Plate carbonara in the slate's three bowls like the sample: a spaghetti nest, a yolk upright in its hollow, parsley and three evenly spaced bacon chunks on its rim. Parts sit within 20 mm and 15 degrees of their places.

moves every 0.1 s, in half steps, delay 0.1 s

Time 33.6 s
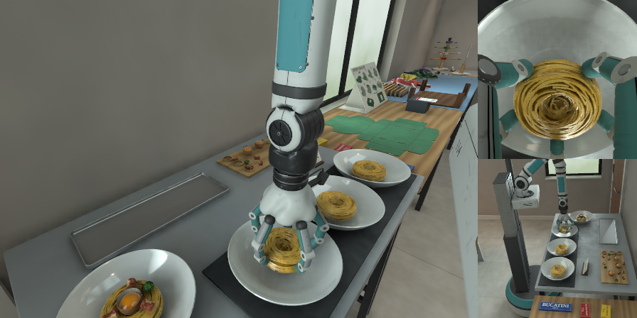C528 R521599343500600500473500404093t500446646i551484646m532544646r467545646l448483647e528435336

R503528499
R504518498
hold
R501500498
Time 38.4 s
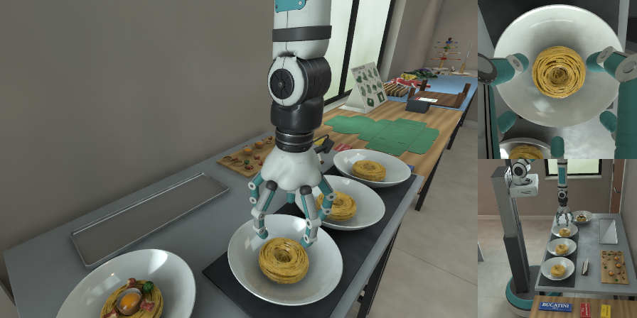C528 R523579346500600501473501404106t500439646i558481646m536550646r464550646l442481647e529415344

B505448500
B505441500
B506437500
B506435501
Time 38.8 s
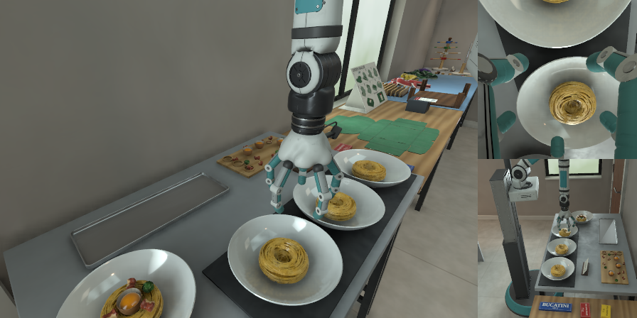C528 R535579367500600500472500404106t500439646i558481646m536550646r464550646l442481647e541415365

B506436501
B505439500
B504444500
B504452500
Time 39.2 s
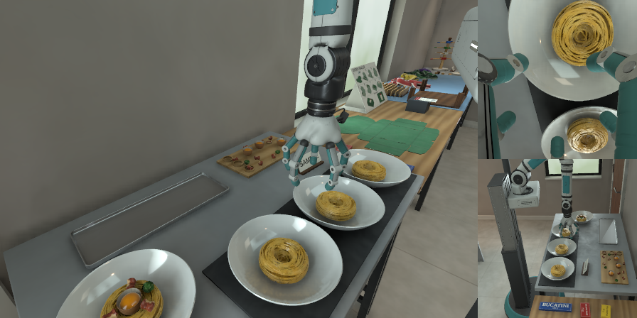C528 R548579390500600500473500404106t500439646i558481646m536550646r464550646l442481647e553415388

B503462500
B502474500
B501487500
hold
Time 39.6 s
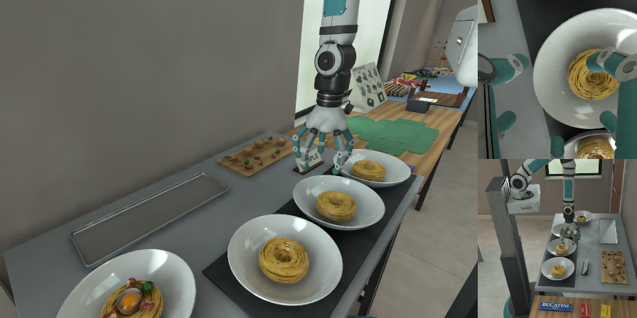C528 R555579403500600500473500404106t500439646i558481646m536550646r464550646l442481647e559415398

hold
hold
hold
hold
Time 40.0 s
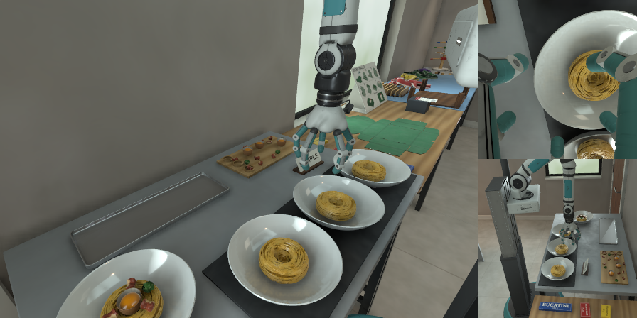C528 R554579402500600500473500404106t500439646i558481646m536550646r464550646l442481647e559415398

R495502521t500503500i498501500m498498500r501498500l502501500 B500500500
R484504542t500506500i494502500m496495500r503495500l505502500
R473508569498502499500t500509500i491503500m495493500r505493500l509503500
R467510589t500511500i489503500m494491500r507491500l511503500
